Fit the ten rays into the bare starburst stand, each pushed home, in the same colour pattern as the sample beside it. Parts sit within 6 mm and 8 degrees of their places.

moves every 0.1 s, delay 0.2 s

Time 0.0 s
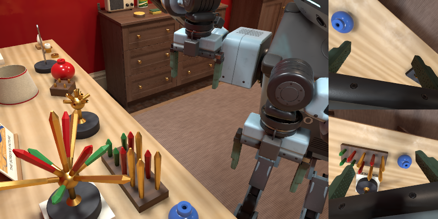C535 R523591415500600500585500448110e503550488 L553613349500600500586501448110e624575325

hold
R500497500 L500497500
R500491500e498495500 L500490500e500494501
R501484501499500500500e497488500 L500482501499500500500e500487503
R501477501499500501500e498481501 L500476501e501480505
R500472501e501476501 L500472501499500501500e501477506
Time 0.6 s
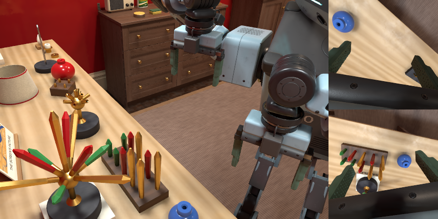C535 R523588415500600499585499448110e503550488 L553610349499600500586501448110e624574325

R500473501e503475502 L501473500e502476506
R501477501499500500500e503476503 L501477500e502477506
R501479501e503475503 L500478500e502477507
R500478500e504473503 L500477501e502475509
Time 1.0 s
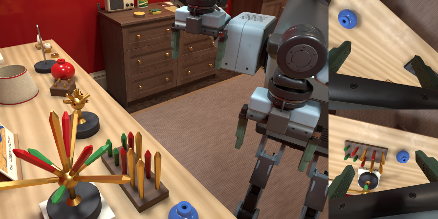C535 R523577416499600498586500448110e503540489 L553598349499600499586501448110e625564327

R500480500e505473503 L500480500e503477509
R500482500e505474503 L500482500e503479509
R500483500e505474503 L500483500e503480511
R499484500501500500500e505472502 L500485500e504480513
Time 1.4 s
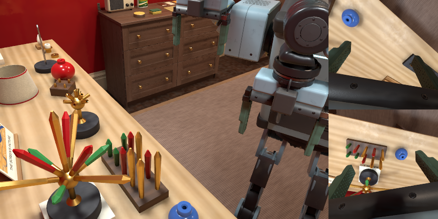C535 R523568416499600498585499448110e505529490 L553588350499600499586501448110e626553331

R499489498e506472500 L500491499501500499500e504483514
R498498497501500499500e503484497 L499501498e501494509
R499503498e499497496 L499506498501500499500
R499502499
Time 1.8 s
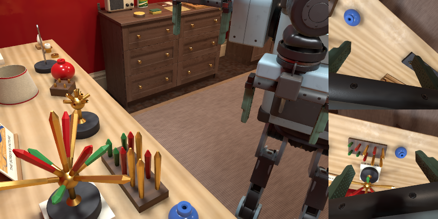C535 R523561415499600499585500448110e507517491 L553582350499600500586500448110e628544336

hold
hold
hold
B500499500
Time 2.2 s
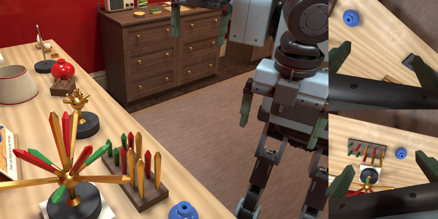C535 R522563415500600499585499448110e507516490 L553584349500600500586500448110e627545337

B499496499
B499492497
R499500502500500500500 B498487495
L499499502500500500500 B498483494
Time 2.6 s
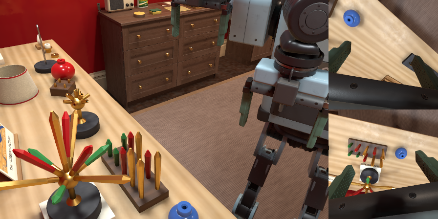C535 R522562415500600499585500448110e506516491 L552584350500600500585500448110e627545338

B497480493
B497477493
B496474492
B496471490
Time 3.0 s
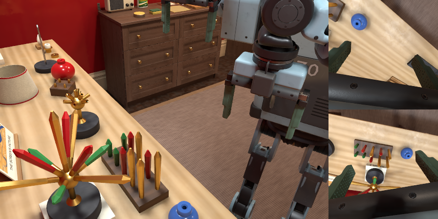C535 R515563423500600500584500446110e502516497 L544584356500600501584500446110e620545342

B495468489
B495466488
B495465488
B495464488
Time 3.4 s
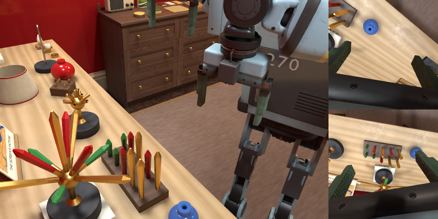C535 R505563434500600500583500444110e494516509 L532584367500600501583500444110e608545350

B494463488
B494461487
B494461487
B494462487
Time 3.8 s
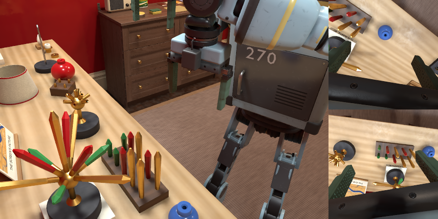C535 R492563449500600499581500441110e485516524 L517584381500600501581500441110e592545361

B494463487
B495464488
B495465488
B495467489
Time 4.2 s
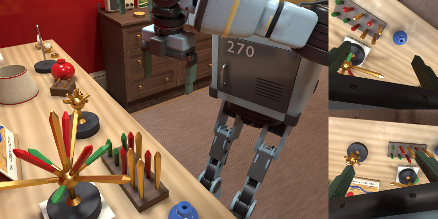C535 R480563466500600499578499438110e475516540 L502584397500600500578500438110e576545373

B496470490
B496473491
B496475491
B497478492
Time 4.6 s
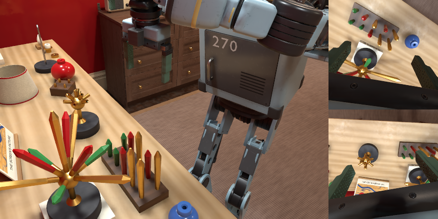C535 R470563480500600499576499435110e468516555 L489584410500600500576500435110e563545384

B498482494
B498486495
B498489496
B499493498
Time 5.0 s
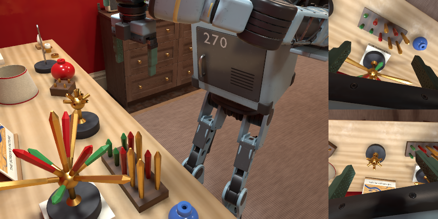C535 R464563489500600499575499433110e463516565 L482584419500600500575500434110e554545392

hold
hold
hold
hold
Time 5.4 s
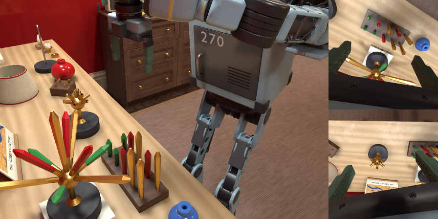C535 R462563491500600499574499433110e461516568 L480584421500600500574500433110e551545395

hold
hold
hold
hold
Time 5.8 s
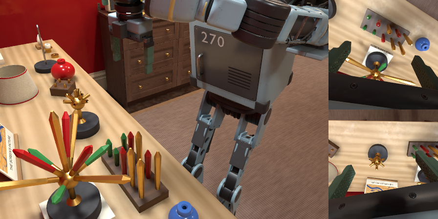C535 R463562491500600499574499433110e461516568 L480584421500600500574500433110e551545395

L510500498
L521500497501501501500
L534499495503505505500
L544499494504508508500
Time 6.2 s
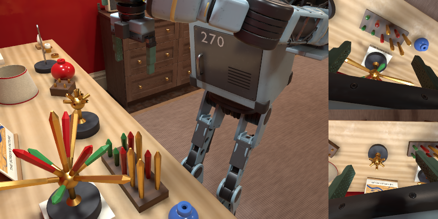C535 R462563491500600499574499433110e461516568 L483584420500600500574500433110e552545393

L546498494506510509500
L543498495507512511500
L538499497507513512500
L534499497507513511500
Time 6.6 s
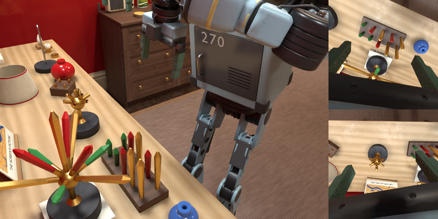C535 R463562491500600499574499433110e461516568 L501583418488599508564514425110e569549378

L532498497507513511500
L531498497507513512500
L531498498508513512500
L531498498508512511500
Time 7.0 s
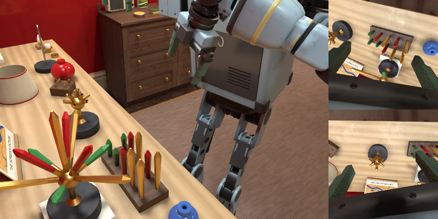C535 R462562491500600499574499433110e461516568 L516582416473594522545532417110e590557367

L532498498507512511500
L534498498507513512500
L537497497507513512500
L541497496507512511500
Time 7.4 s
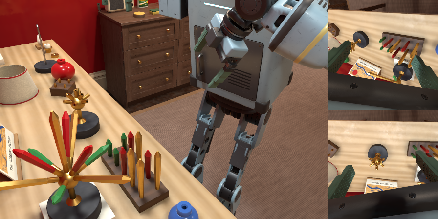C535 R462562491500600499574499433110e461516568 L530581415463585538521548415110e611566363

L546498495506511510500e564505515
L548498495505510508500e565498520
L539498496503506505500
L526499497501503502500
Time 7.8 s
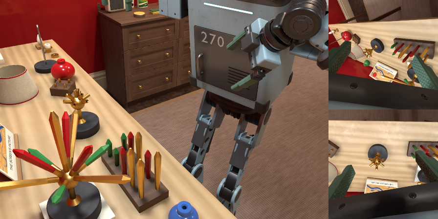C535 R463562491500600499574499433110e461516568 L548580413457574553498557418110e637572367

L512500498
hold
L500501500
hold
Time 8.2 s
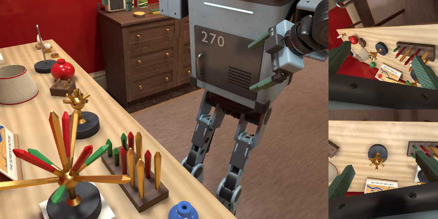C535 R463562491500600499574499433110e461516568 L558580411457571556493559419110e653569373

hold
R499500501500501500500
R497500502499503499500
R494500503498506499500
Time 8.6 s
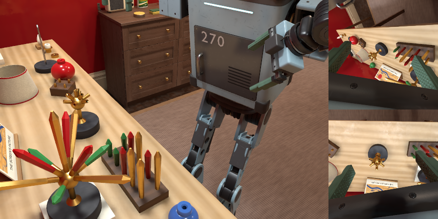C535 R463562491500600499574500433110e461516568 L558580411457571556493559419110e653569373

R490501505497510498500
R488502506496513497500
R486503507495515497500e500515515
R483505509494518496500e500519517
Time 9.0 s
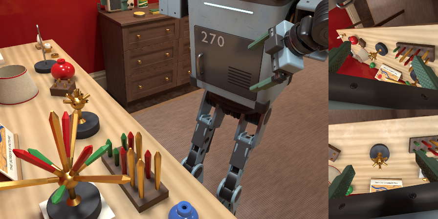C535 R459563493502600496566495425110e461519570 L558580411457571556493559419110e653569373

R482506509494520494500e497526518
R482509509493522492500e496530516
R481513507494523491500e495533515
R482515505494523490500e494536512
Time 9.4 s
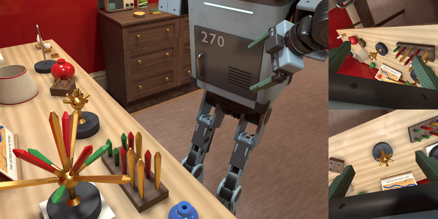C535 R452565496508599485542484411110e460528577 L558580411457571556493559419110e653569373

R484519501495523488500e493539509 L500500500
R486522497495522486500e491542503
R488525492497522485500e489543497
R491525486498520485500e488541491
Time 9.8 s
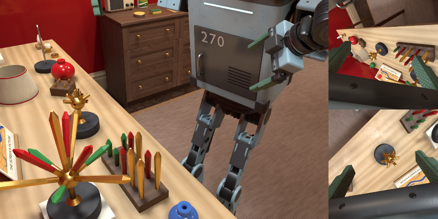C535 R445572498517595472505471404110e458543583 L558580411457571556493559419110e653569373

R495527480500518485500e487541485 Le501500500
R499526474501516484500e486539480
R504524467502515485500e485536473
R508525463505513486500e484533466 L500500500501500500500
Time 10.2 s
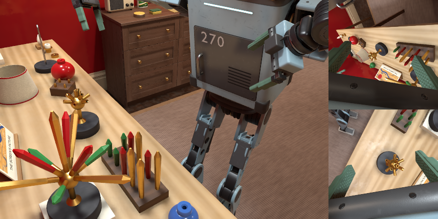C535 R441583491529588463471471409110e452562579 L558580412457571556493559419110e653569373

R511520460506510488500e485526462
R515517458507508489500e486520459 L500501499
R518513459508508491500e488514458
R519512460509507494500e489509458
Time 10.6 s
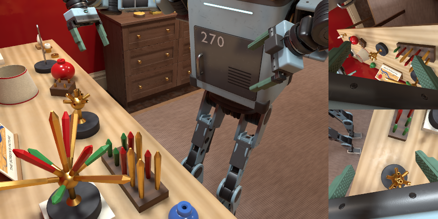C535 R445593475540584463450486414110e445576565 L558580412457571556493559420110e653569373

R520509461509505496500e490504458
R521506464509504498500e492500459
R521505468509504500500e495496461
R519503471508504501500e497493465
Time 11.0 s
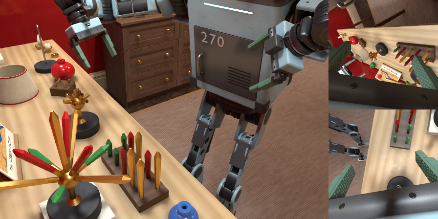C535 R453598457545584471442503418110e440580546 L558580411457571556493559420110e653569373

R517503475507504502500e498492469
R515502479507503503500e498492472
R512501483506503503500e499492476
R510501487504502503500e500493482
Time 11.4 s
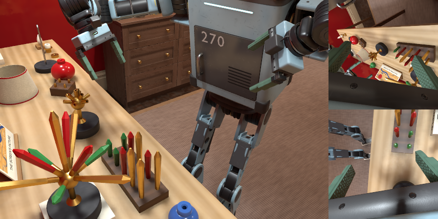C535 R461599445542588480437512423110e438578530 L558580411457571556493559420110e653569373

R508500491503501503500e501494487
R505500494502501502500e501496491
L500500500
R500501499
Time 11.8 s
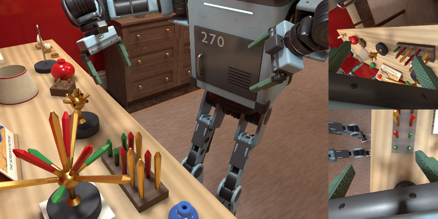C535 R465599440538591485435514425110e438575522 L558580411457571556493559420110e653569373

hold
hold
R503507495501501501460
R507517489502502503460
R511530482504504507460
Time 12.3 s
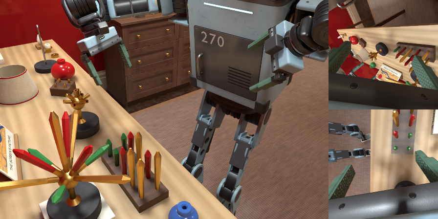C535 R465600439537592485434514426110e438574521 L558580411457571556493559420110e653569373

R514540478506506512460
R516545478507508514460
R516545479507509515500
R514545481507509515500
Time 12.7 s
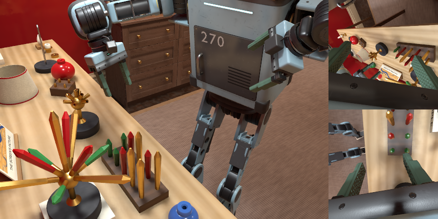C535 R469612432527596489429512431062e440578512 L558580411457571556493559420110e653569373

R512544484506508514500
R508536490504505510500
R505525495502502505500
R502512499501501501500
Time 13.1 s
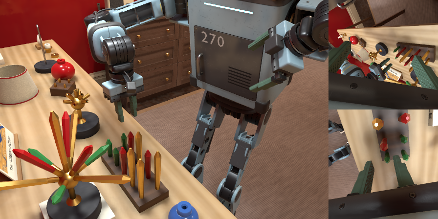C535 R475631424505600498419503442036e446583497 L558580411457571556493559420110e653569373

hold
R500500500500500500500
R500500500
R500502500
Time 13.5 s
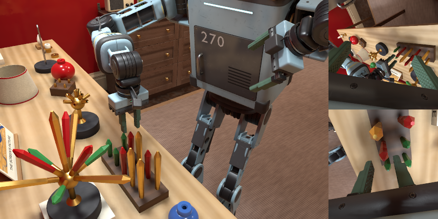C535 R476638423500600500417500444036e448585494 L558580411457571556493559420110e653569373

R499513500
R499525500
R499532500
R499532499
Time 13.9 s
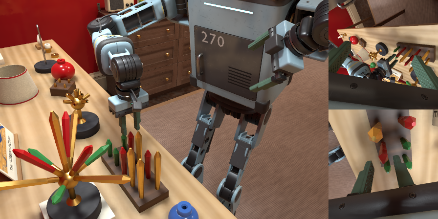C535 R476642422500600500417500444036e449586495 L558580411457571556493559420110e653569373

R500525500
R500516500
R500508500
hold
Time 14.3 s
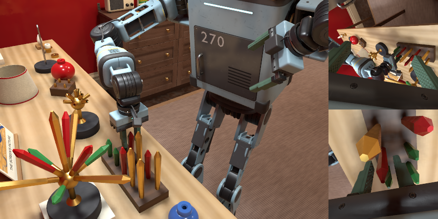C535 R476654422500600500417501444036e451592495 L558580411457571556493559420110e653569373

hold
hold
R500500500500500500464
hold
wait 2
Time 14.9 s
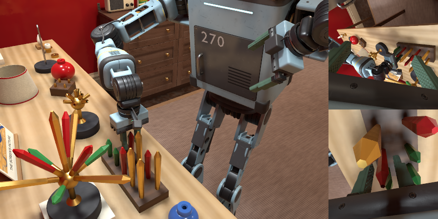C535 R476655422500600500417500444035e451593495 L558580411457571556493559420110e653569373

hold
hold
R500495500
R500486500
R500477503
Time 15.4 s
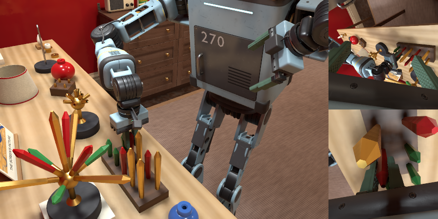C535 R476655422500600500417500444017e451593495 L558580411457571556493559420110e653569373

R502470508
R503469519
R504473533500501500500
R500478542497503499500
